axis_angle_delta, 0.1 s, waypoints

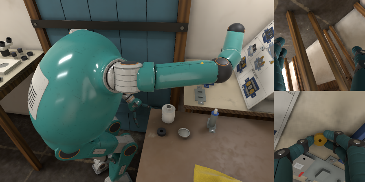R 661 -252 777, 1 1 -100, -99 12 -1, 17, tips 0 -18 145, 12 16 146, -12 16 147. L 310 -29 457, 32 -62 -72, 92 2 40, 126, tips 0 75 145, 12 -74 147, -12 -74 147. Base. Camera -152 -727 1353, 39 67 -63, 84 -53 -5

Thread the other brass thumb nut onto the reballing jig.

right position: 0.0 0.0 0.1; rotation: -0.87 -0.21 -0.45 0.2; gripper: 0.2; thumb: 0.0 0.8 -0.3; index: 0.0 -0.5 -0.2; middle: 0.0 -0.6 -0.2
left rotation: -0.14 -0.97 -0.21 0.5; index: 0.0 0.0 0.0; middle: 0.0 0.0 0.0
base: 0.0 0.0 0.0
